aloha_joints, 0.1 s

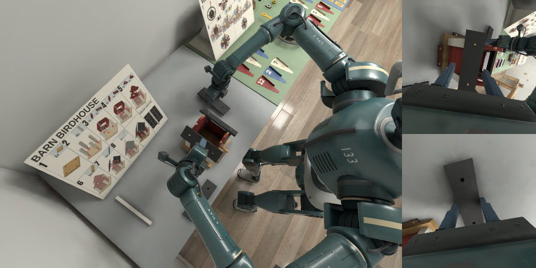R joints 98 43 -119 95 -86 66 79, 481 -233 28, 0 0 -100, -49 -87 0, 50. L joints 98 40 -105 86 -42 58 6, 504 73 164, -10 -70 -71, -35 -64 68, 63. Torso joints 405. Base. Camera 512 286 819, -1 -38 -92, -97 -22 10
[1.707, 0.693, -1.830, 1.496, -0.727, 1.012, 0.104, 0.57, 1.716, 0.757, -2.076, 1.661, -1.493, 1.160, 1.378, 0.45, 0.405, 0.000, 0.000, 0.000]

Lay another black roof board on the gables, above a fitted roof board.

[1.727, 0.683, -1.827, 1.460, -0.775, 1.074, 0.003, 0.57, 1.781, 0.784, -2.062, 1.702, -1.451, 1.192, 1.367, 0.36, 0.405, 0.000, 0.000, 0.000]
